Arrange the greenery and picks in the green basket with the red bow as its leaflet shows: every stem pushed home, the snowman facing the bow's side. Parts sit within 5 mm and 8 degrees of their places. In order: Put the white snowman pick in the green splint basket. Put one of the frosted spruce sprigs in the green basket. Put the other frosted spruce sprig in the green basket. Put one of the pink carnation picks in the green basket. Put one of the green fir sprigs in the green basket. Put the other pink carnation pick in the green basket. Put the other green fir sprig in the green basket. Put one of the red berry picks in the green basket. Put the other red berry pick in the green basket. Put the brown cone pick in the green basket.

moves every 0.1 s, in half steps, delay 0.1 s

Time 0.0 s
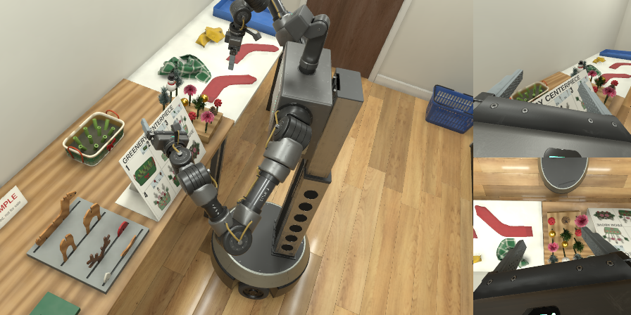C546 R525731611500600500487500401110e537658673 L464733508453507588585530543110e535770423

hold
R500496500 L500496500
R500486500e500488500 L500486500e500488500
R500472500e500472500 L500472500e500472500
R500460500e500458500 L500458500e502458499
R502450499e502452499 L502450499e497452499
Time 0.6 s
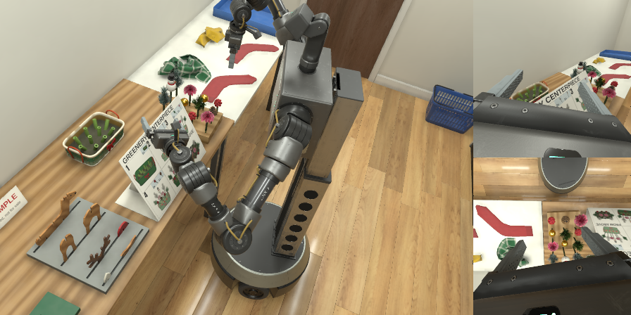C546 R525728611500600500487500401110e537654673 L463730508453507588585530543110e535765422

R502444499e504450499 L502446499e495450497
R500446500e504452499 L500448500e496450499
R500452500e500454500 L500452500e498452501
R500456500e500454500 L500454500e500454500
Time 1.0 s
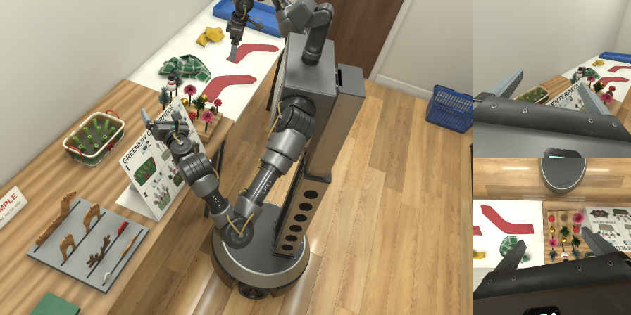C546 R525719611500600500487500401110e538646673 L464721508453507588585530543110e534758422

R501456502e500454500 L501454502e500454500
R501454502e500452500 L501452502e500452500
R500452500e498452501 L500452500e500452500
R500454500e498452501 L500452500e500454500
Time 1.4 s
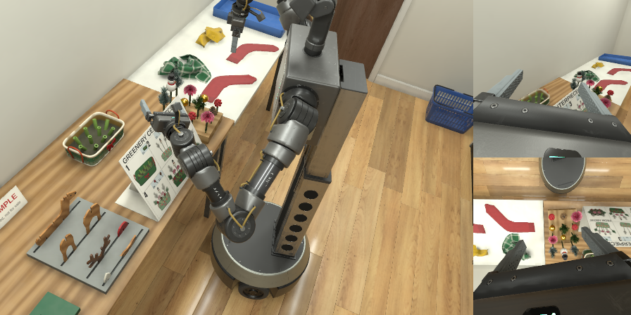C546 R525710611500600500487500401110e538638673 L464712508453507588585530543110e534749422

R500454500e500454500 L500454500e500454500
R500452500e500454500 L500452500e500454500
R500452500e500454500 L500454500e500454500
R502454499e500454500 L500454500e500454500
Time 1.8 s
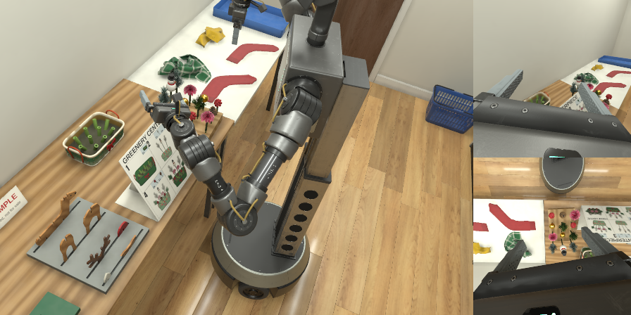C546 R525700611500600500487500401110e538626673 L464702508453507588585530543110e534738422

R502458499e498456501 L500458500e503458501
R500468500e494460500 L500466500e507462502
R500480500e494474500 L502480499e508476504
Le504490501
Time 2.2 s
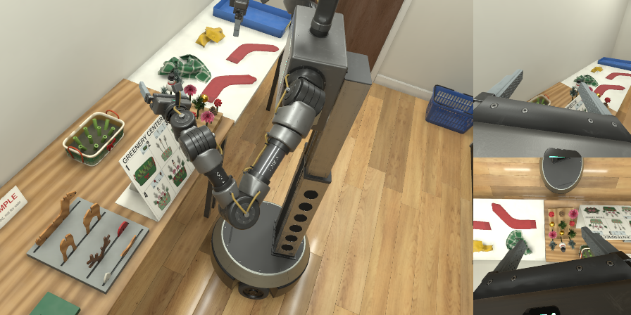C546 R525693611500600500487500401110e538620673 L464695508453507588585530543110e534731422

R500498500 L500500500
hold
hold
hold
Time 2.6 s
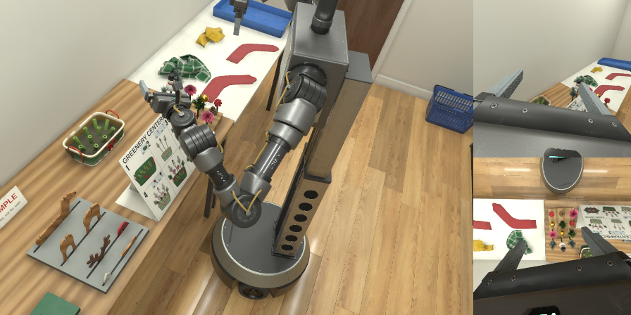C546 R525692611500600500487500401110e537619673 L464694508453507588585530543110e535730423

hold
B500500504
B500500511
B500500520
R499500498 B500500528
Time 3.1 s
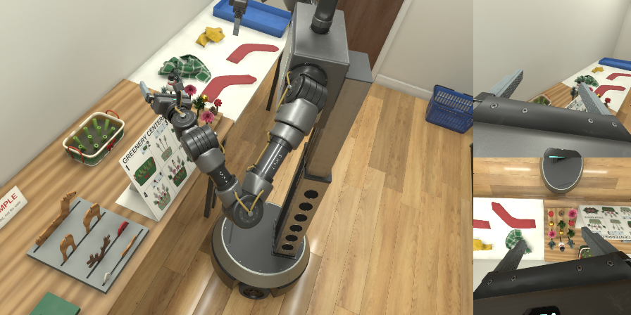C546 R524692610500600499489499401110e536619672 L464694506452507587584530544110e537730422

L501500496 B500500536
B500500544
R500498498 B500500551
B500500558
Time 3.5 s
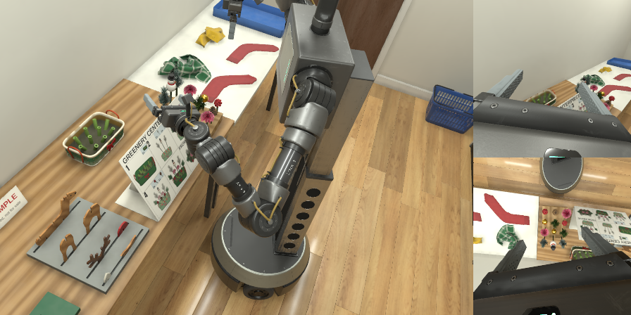C546 R517692599500600500502500400110e520619662 L471694488441507580578530555110e555730414

B500500564
R500500498 L502500498 B500500569
B500500574
B500500579
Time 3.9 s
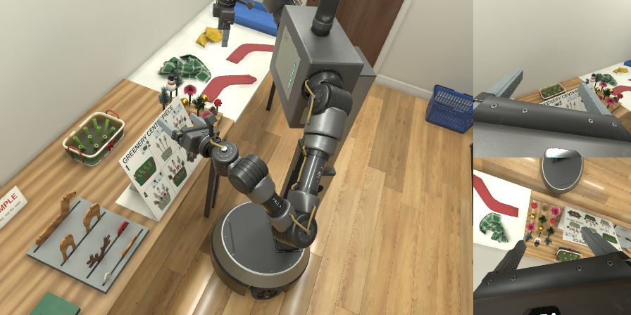C546 R509692585500600499519499402110e505619650 L484694467428507569568530567110e574730409

B500500581
L502498500 B500500585
B500500585
B500500587
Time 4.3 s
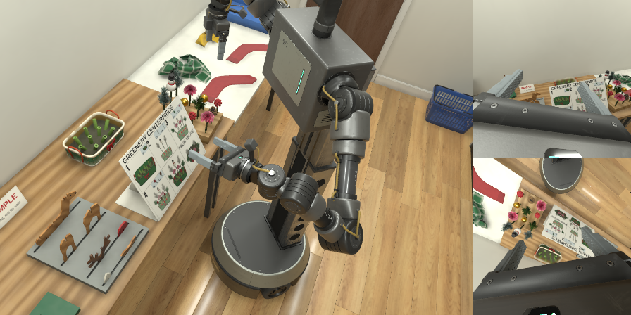C546 R503692559500600500544500410110e480619617 L510694439412507548548530583110e617730408

B500500587
B500500588
B500500586
B500500584
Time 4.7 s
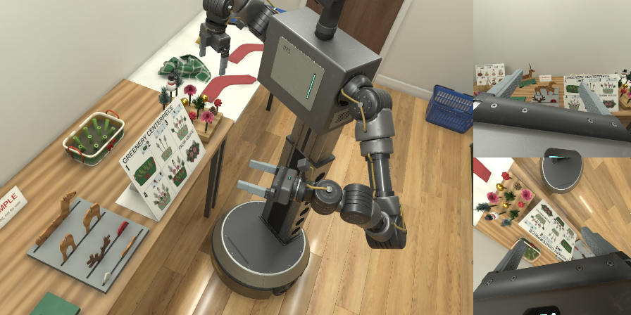C546 R504692535500600500565500424110e467619586 L540694420403507525526530592110e652730416

B500500581
B500500577
B500500574
B500500568
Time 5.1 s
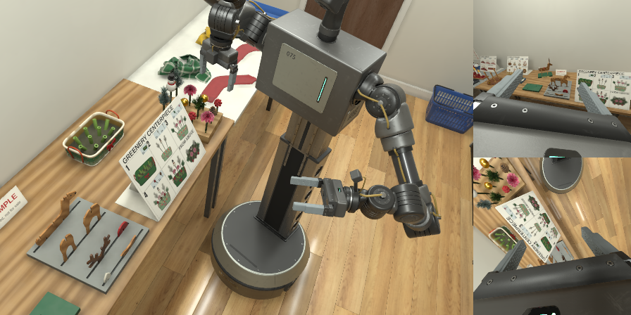C546 R509692516500600500579500438110e463619562 L567694411400507505507530595110e674730427

B500500562
L499500501 B500500555
R500500503 B500500548
B500500541
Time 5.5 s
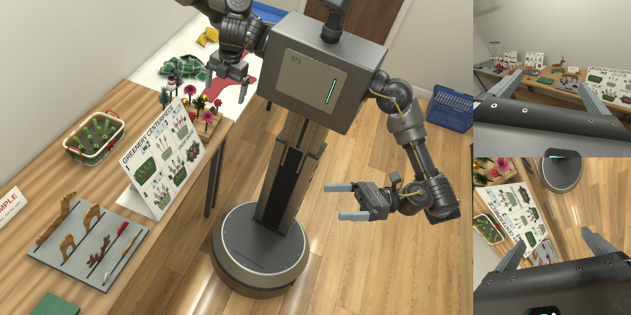C546 R518692500500600500589500455110e463619532 L594694407401507486489530595110e698730446

B500500534
B500500526
R498500501 L497498499 B500500518
R497500502 L496500501 B500500509
